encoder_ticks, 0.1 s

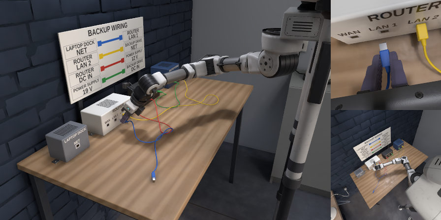R joints 37 75 -95 107 -139 77 71, 817 153 56, 57 4 -82, 5 -100 -1, 14. Torso joints 667. Base. Camera 175 995 597, 42 -80 -43, -89 -46 -1
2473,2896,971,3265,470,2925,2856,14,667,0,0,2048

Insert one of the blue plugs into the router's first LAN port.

2460,2889,970,3243,460,2930,2874,0,667,0,0,2048
